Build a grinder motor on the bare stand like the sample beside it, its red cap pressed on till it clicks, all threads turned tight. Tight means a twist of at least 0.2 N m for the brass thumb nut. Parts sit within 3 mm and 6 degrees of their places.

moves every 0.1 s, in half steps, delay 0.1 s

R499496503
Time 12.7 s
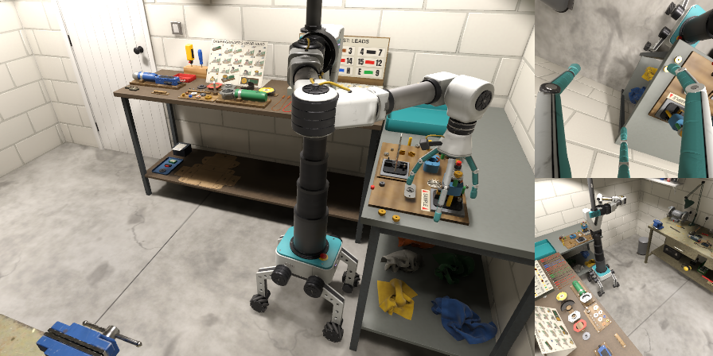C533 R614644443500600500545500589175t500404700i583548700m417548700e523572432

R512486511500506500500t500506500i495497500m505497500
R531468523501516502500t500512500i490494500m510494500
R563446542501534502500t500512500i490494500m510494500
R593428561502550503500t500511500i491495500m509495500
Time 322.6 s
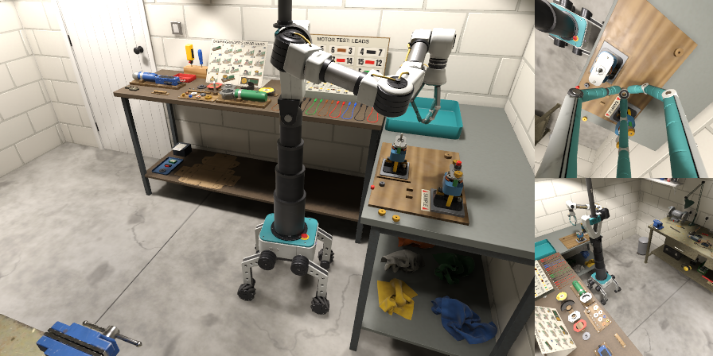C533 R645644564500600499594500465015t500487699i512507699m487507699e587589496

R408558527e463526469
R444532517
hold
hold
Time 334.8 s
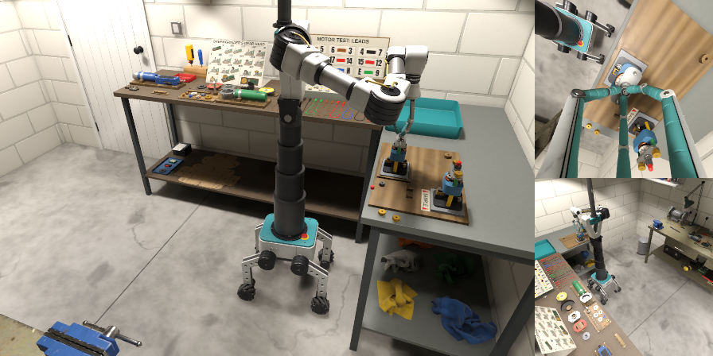C533 R631654568501600500593499463011t500488700i511506699m489505699e582595492

hold
Rm501502501
R497516502
hold
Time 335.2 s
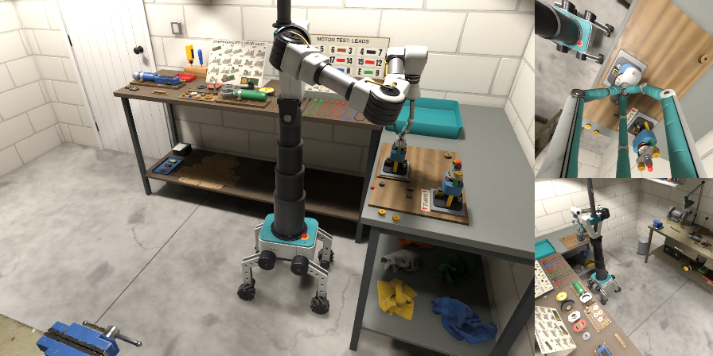C533 R632655568501600500593499463010t500488700i511505699m489505699e582595492

hold
R495518503i500502502
R493522504m501503502
R492524503
R492528503m501504502
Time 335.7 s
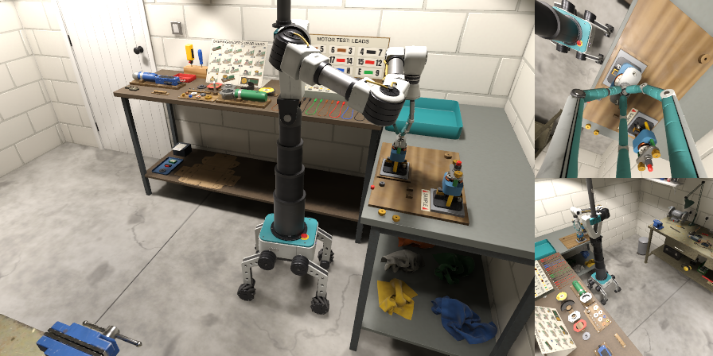C533 R632655568501600499593498463010t500488700i510505699m489505699e582595492

R494530502i500503502
R495532503
Ri500502503m502503502
hold
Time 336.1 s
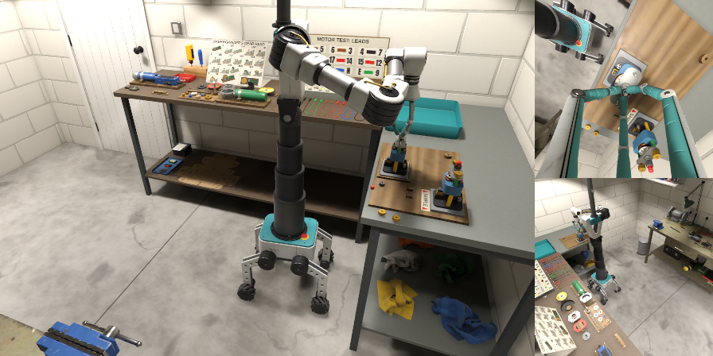C533 R632656568502600499593498463011t500488700i510506699m489506699e581596492

hold
hold
R494526502
R493526500m500503502
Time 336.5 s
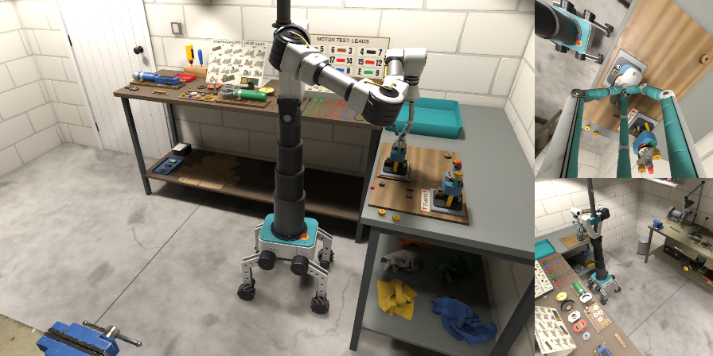C533 R632656568502600500593498463010t500488700i510506699m491506699e581596492

R493528500i501503502
R493532500
R494534502
R494536502m499503503
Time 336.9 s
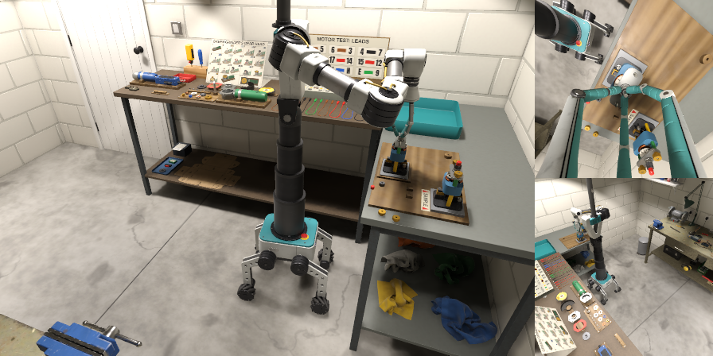C533 R631657568502600500593498463010t500488700i510506699m491506699e581596492

R494534502i501502502
R494534502
Ri502502502m498503503
hold
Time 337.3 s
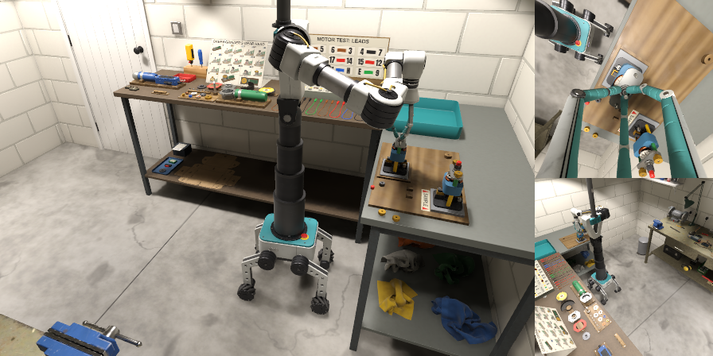C533 R631659568502600500593498463010t500488700i510506699m491506699e581597492

hold
R494508502t500495499i506505502m493506502
R494486502t500490500i513509502m486509502
R496450501t500486500i519512502m479512502
R495416496501496502500i518510501m485507500
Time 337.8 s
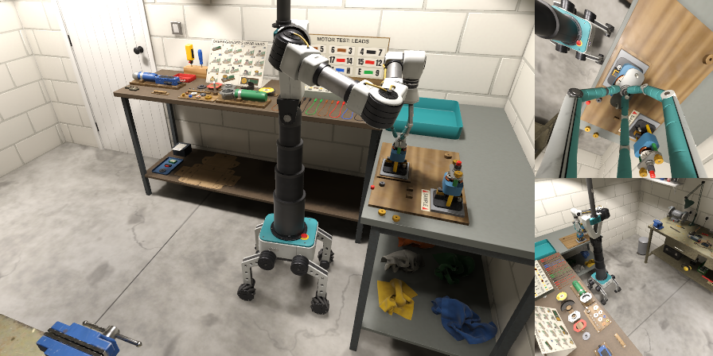C533 R631658568500600500593500463028t500481699i517512701m482512701e581596492

R482410476500478500500i504501499m497500499
R468434447500456500500i497497499m503497499
R454484411500430500500i495496499m504497499e421474430
R445528386500410500500
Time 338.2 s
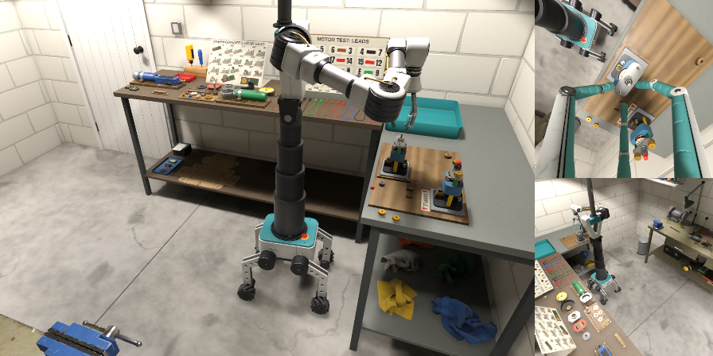C533 R629646564500600500596500473045t500473700i526516700m475515700e579590489

R436572372499398503500
R435598368498394501500
R440614367498394501500
R446618366500394500500
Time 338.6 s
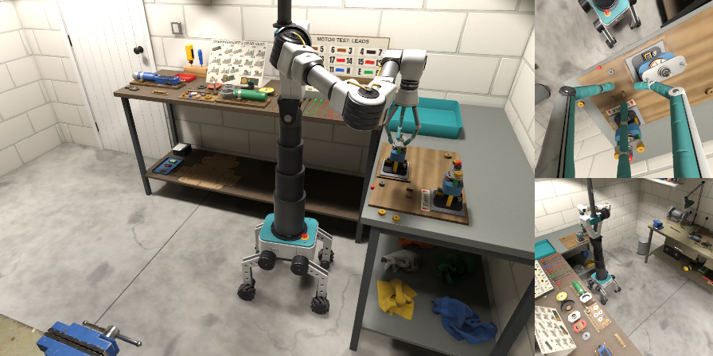C533 R618657540500600500594500535041t500473700i524514700m477514700e553592472

R445618364500392500500
R443618365500392500500
R434616369499392498500
R429612377499396498500
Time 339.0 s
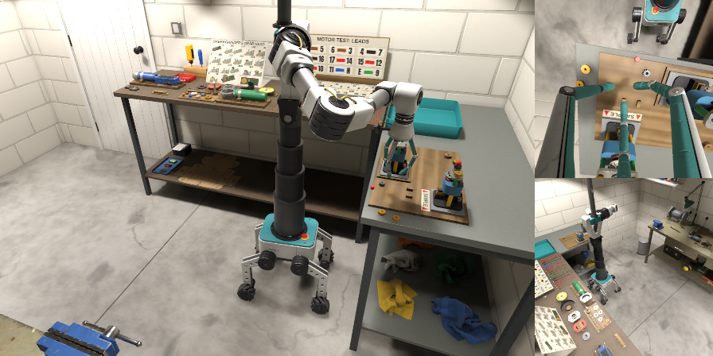C533 R609678517500600501556499583041t500473700i524514700m477514700e532592466

R435592397499410498500
R449566421497432499500
R470536455497458499500
hold
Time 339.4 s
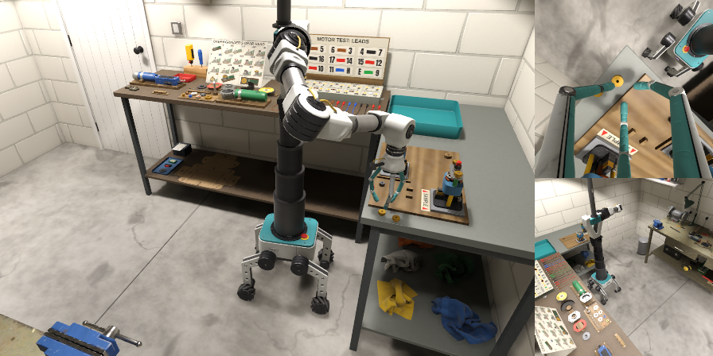C533 R599693499500600500509500600041t500473700i524514700m477514700e520590464

R496502498
hold
R498498504500500500500
hold
hold
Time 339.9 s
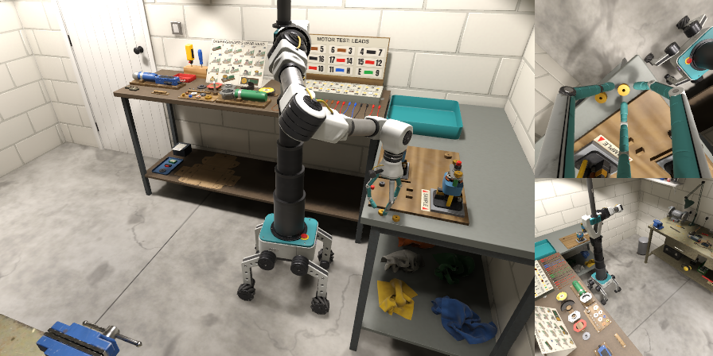C533 R598695498500600500504500600041t500473700i524514700m477514700e519589464

R499514503t500506500i494497500m505497500e504498499
R499526503t500511500i490494500m510494500
R499526503t500503500i498499500m502499500
Rt500505499i493495498m507496498
Rt500503500i497498500m502498500
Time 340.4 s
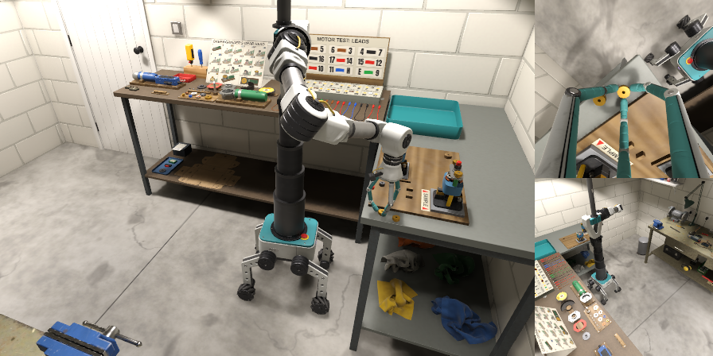C533 R599698498500600500504500600027t500480700i517510700m483510700e521590464

Rt500505500i496497500m504498500
Rt500501500i498499500m501499500
Rt500505498i493496497m507496497
Rt500509496i488493495m512493495
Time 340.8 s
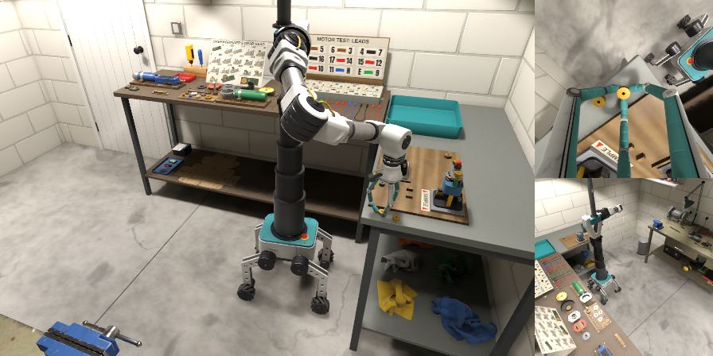C533 R598699498500600500504500600021t500482700i515509700m485509699e521590464

R499494503t500510496i487492494m513493495
R502478506500496500500m512493496
R507454514500488500500
R522422538500462500500i489493496
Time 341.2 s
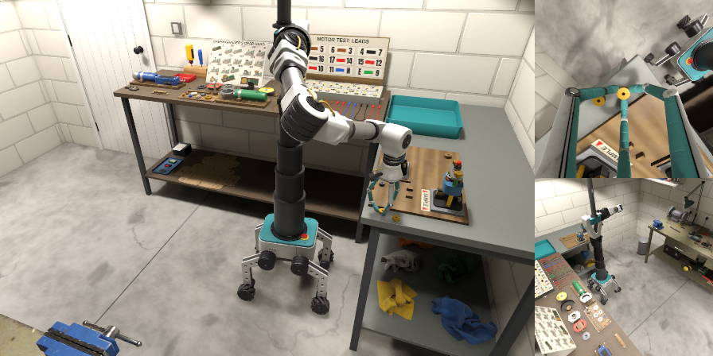C533 R599696498500600500502500600019t500483698i513508699m486509699e521589464

R540396565500434500500
R553378589500410500500
R559374605500398500500
R556374612500392500500
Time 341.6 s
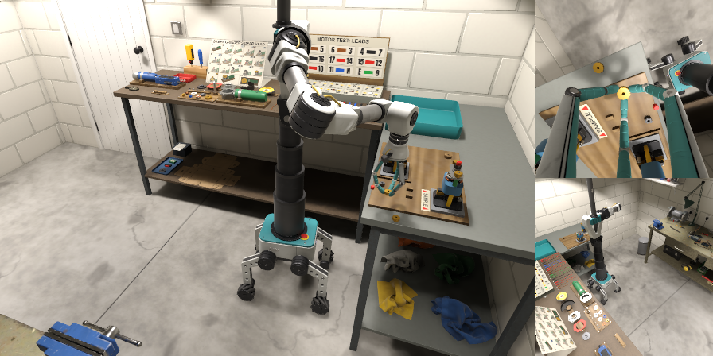C533 R607677511500600500458500591019t500483698i514508699m486509699e529588465

R551374615500390500500e596478516
R547376615500390500500e602470522
R547384615500390500500e606466527
R548412614501390502500
